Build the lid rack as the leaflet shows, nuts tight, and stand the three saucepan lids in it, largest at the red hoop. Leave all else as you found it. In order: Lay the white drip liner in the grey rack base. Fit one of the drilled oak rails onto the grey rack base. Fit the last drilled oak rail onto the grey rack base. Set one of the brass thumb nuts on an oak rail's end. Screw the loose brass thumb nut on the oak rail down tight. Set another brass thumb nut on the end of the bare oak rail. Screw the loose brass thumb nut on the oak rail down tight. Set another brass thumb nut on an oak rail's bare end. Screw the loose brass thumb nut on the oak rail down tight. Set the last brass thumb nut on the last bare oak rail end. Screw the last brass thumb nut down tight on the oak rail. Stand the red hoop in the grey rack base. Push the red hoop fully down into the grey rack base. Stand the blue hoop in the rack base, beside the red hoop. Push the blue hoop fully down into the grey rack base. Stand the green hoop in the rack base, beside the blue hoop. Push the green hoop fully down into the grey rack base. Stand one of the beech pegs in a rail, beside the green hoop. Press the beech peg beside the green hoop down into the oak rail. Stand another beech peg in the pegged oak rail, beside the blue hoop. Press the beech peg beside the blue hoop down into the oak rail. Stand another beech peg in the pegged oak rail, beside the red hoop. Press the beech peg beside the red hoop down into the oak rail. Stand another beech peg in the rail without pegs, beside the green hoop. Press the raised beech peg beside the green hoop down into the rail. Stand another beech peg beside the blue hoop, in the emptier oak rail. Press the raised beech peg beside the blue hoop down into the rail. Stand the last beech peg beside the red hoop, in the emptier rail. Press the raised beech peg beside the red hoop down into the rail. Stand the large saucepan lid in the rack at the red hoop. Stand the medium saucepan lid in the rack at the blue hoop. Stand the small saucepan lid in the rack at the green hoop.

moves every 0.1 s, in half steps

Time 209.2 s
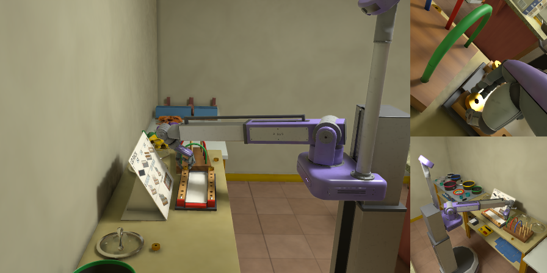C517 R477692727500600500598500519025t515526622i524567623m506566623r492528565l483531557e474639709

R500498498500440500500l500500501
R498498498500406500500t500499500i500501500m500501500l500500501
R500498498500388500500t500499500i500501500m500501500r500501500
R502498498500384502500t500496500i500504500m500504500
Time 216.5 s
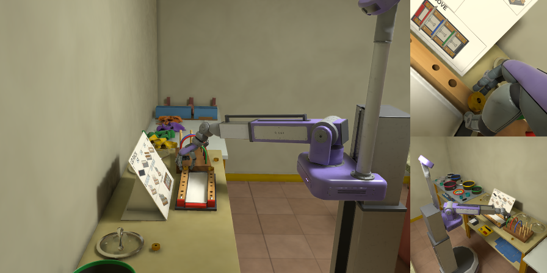C517 R478693727501600500402501478038t515521622i523574623m506574623r491531578l482532570e524638722

R500498502500418502500
R500498502498462502500
hold
hold
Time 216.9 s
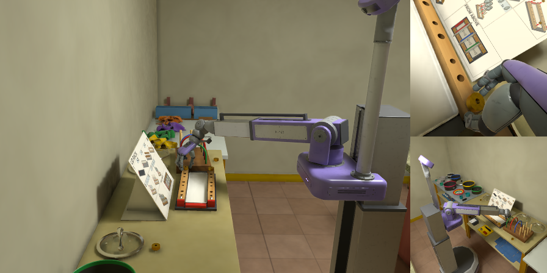C517 R478693727500600500417500445038t515521622i523574623m506574623r491531578l482532570e519638730

hold
Rt500503500i500499500m500497500
R500500498t500506500i500495500m500494500
Rt500509500i500492500m500491500
R500498498t500504500i500491500m500495500
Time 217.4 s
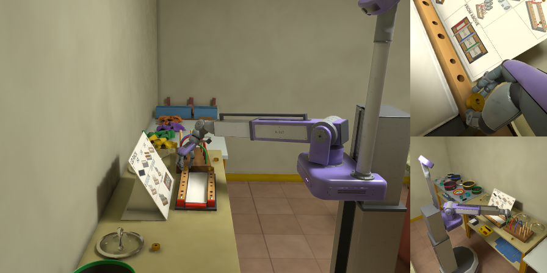C517 R477693727500600500417500445027t515526622i523568623m506568623r491531578l482532570e518639730

Rt500498500i500497500m500495500
Ri500497500m500500499
Rt500506498i500500499m500497499r500500499l501500500
R502498500502504500500t501512497i500497499m500495498r500499496l501500497
R502498500502532500500t501511498l502499496
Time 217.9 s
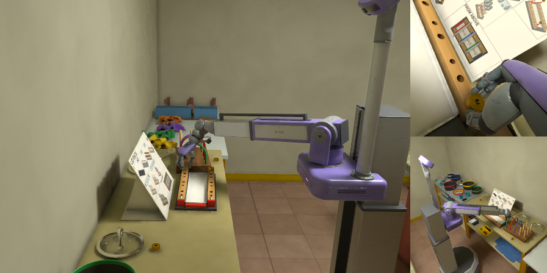C517 R477693727500600500416500446026t515526622i524566622m506567623r491531578l482532569e518638730

R500498500500562500500r500499496
R500498498500580500500i499496500r500499496l502500496
R500498500500578500500t501511497m499494498r500499496l501499496
R500498500500554502500t502512497i499495499r500499496l501499496
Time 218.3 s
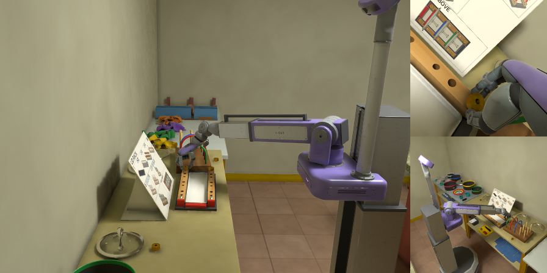C517 R477693727501600500401501489025t514526622i524566623m506566623r491530573l483531564e524638720

Rr500499496l501499496
Rr500499496
Rm500494498r500499496l500500498
Rr500499496l500500498
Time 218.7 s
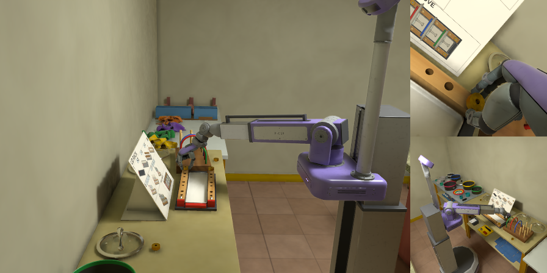C517 R477693727500600500400500499024t515526622i524565622m506566623r492528569l484530559e525638717

R502498500500524500500t503521493i499491498m500490496l500501499
R502500500500566498500t505533486i498485496m499484493r500500497
R500500500500598498500t505536483i497483495m499482492
R500500498502608500500i497481494m499481491r500500497
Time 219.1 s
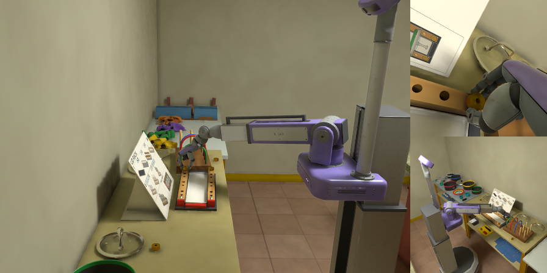C517 R477693727501600499410501544022t515528622i523565622m505566622r492528567l483531558e525638708

R500500500502610500500l501500500
R502500502502614500500t505530486i498484495m500481492
R504498504502604500500t506533485i498484495m501479491
R504498504504568500500t508533484i497484495r500501498
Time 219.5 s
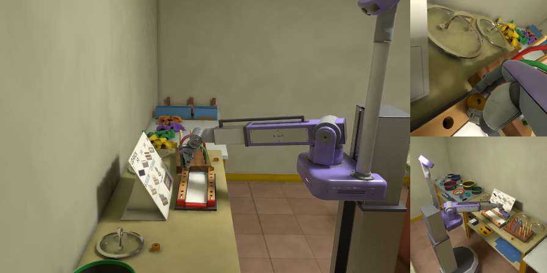C517 R477693727500600500460500592021t513529621i525563622m507567623r492528566l484531557e516638694

R504498504502528500500m499478490
Rr500501498
hold
R506498502500502498500
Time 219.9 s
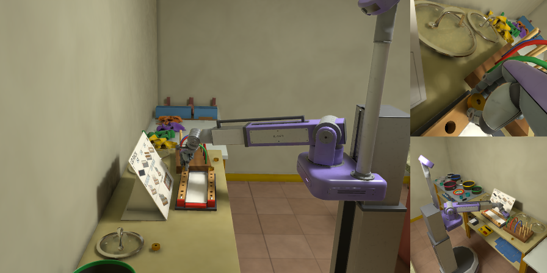C517 R477693727500600500465500594021t514529621i524563622m505566623r492529565l484531557e513638693

R506498502498532498500
R506498504498572500500
R506498502500572500500
R506498502500540498500
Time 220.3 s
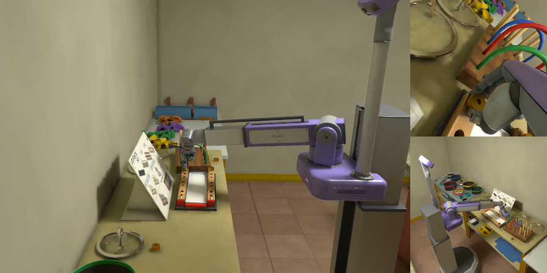C517 R476693727499600500500500600021t512529621i524563622m505567623r492529565l484531557e505638691

R508498501500512498500t509533484m500479490r500500497
Rt510531486i498486496m500479491
Rt510530487i498488496m500481491
R508498501498514498500t510528488i497489496m499482492
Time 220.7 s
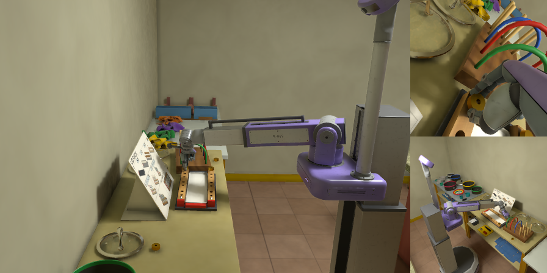C517 R477693727500600501502499600021t513529621i525562622m507567623r492529564l484531557e503638691

R506500502498552500500t509526489
R506500502498578500500i497489497
R508498499500560498500t510528488
Rt511533485i498487496m499478490l500500501
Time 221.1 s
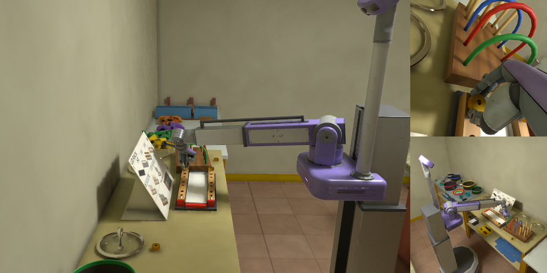C517 R476693728500600501538499592021t511528621i524561622m507567623r492529564l484531557e494639692

R510498497498508498500t513534484
hold
hold
Rt513533485
